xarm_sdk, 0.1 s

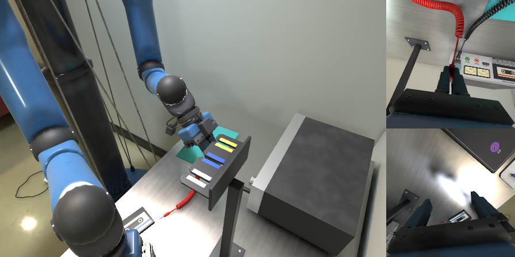R 550 -353 133, 6 0 -100, -68 -73 -4, 94. L 547 -13 150, 69 -4 -72, 3 100 -2, 11. Camera 754 -402 653, -44 60 -67, 82 58 -2
right.set_servo_cartesian([549.6, -352.8, 132.6, -177.4, -2.6, -43.4])
right.set_gripper_position(850)
left.set_servo_cartesian([547.3, -12.9, 150.0, -178.4, 43.6, 179.4])
left.set_gripper_position(102)

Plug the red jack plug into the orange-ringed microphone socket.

right.set_servo_cartesian([549.5, -353.0, 132.6, -177.4, -2.5, -43.4])
left.set_servo_cartesian([552.4, 2.7, 133.2, -179.2, 39.4, 179.8])
left.set_gripper_position(2)
